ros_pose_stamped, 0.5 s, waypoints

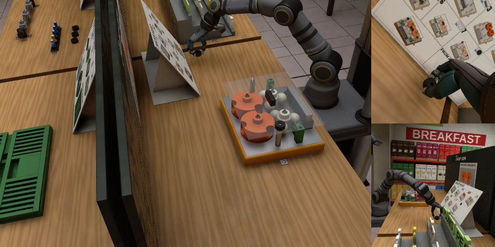R 502 -322 50, 0 0 -100, 100 7 0, 24, tips 13 20 104, 17 56 105, 3 57 105. Base. Camera 757 1114 949, -9 -74 -67, -98 19 -8
pose: {position: {x: 0.5020, y: -0.3225, z: 0.0503}, orientation: {x: -0.683, y: -0.731, z: -0.003, w: 0.001}}
gripper: {position: 0.0236}
thumb: {thumb_x: 0.0127, thumb_y: 0.0201, thumb_z: 0.1043}
index: {index_x: 0.0174, index_y: 0.0557, index_z: 0.1053}
middle: {middle_x: 0.0033, middle_y: 0.0568, middle_z: 0.1052}
base: {forward: 0.0000, left: 0.0000, turn_left: 0.000}

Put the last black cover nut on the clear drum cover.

pose: {position: {x: 0.4334, y: -0.1295, z: 0.1180}, orientation: {x: -0.525, y: -0.851, z: -0.001, w: 0.003}}
gripper: {position: 0.0088}
thumb: {thumb_x: 0.0137, thumb_y: 0.0334, thumb_z: 0.1014}
index: {index_x: 0.0169, index_y: 0.0470, index_z: 0.1030}
middle: {middle_x: 0.0036, middle_y: 0.0520, middle_z: 0.1037}
base: {forward: 0.0000, left: -0.0002, turn_left: 0.000}
